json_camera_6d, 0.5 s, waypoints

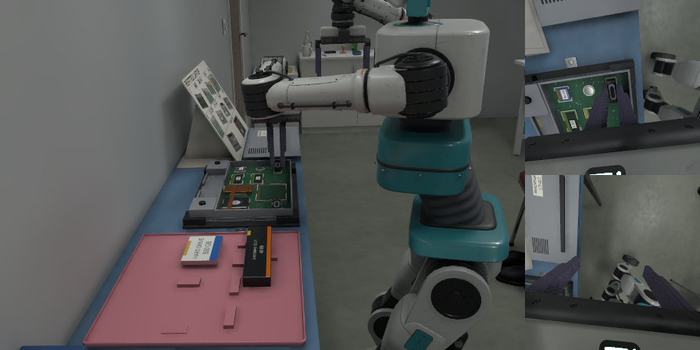R 244 -284 1537, 4 94 35, 100 -3 -5, 128. L 42 -36 1393, 5 93 35, 100 -3 -6, 17. Base. Camera 503, -4 -94 -35
{"right": {"position": [0.244, -0.284, 1.537], "rotation": [0.039, -0.351, 0.935, 0.998, -0.026, -0.051], "gripper": 0.128}, "left": {"position": [0.042, -0.036, 1.393], "rotation": [0.042, -0.356, 0.934, 0.998, -0.027, -0.056], "gripper": 0.017}, "base": [0.000, 0.000, 0.000]}

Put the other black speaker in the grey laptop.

{"right": {"position": [0.244, -0.284, 1.537], "rotation": [0.039, -0.351, 0.935, 0.998, -0.026, -0.051], "gripper": 0.128}, "left": {"position": [0.042, -0.032, 1.394], "rotation": [0.042, -0.356, 0.933, 0.998, -0.027, -0.056], "gripper": 0.027}, "base": [0.000, 0.000, 0.000]}
